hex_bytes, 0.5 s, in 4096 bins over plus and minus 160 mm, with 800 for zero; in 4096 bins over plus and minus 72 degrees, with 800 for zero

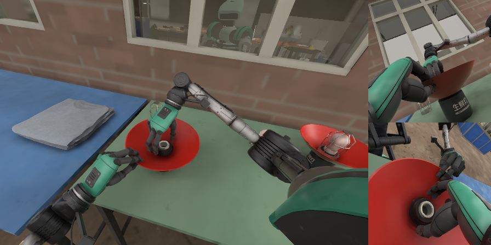R -38 381 378, 0 100 0, -62 -1 -78, 74, tips 15 2 124, 24 91 125, 7 91 125, -10 40 66, -22 39 59. L -108 372 290, 60 38 70, -17 92 -35, 0, tips 14 -43 123, 24 -51 125, 6 -54 124, -10 -43 56, -22 -42 51. Base. Head -32 28. Camera 488, 5 60 80, 100 -9 0

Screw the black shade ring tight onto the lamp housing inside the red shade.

8177F88028028087F53BC800800800800800800800800800800800800800800800800800800800800800FFF800800800800800800800800800800800800800800800800800800800800
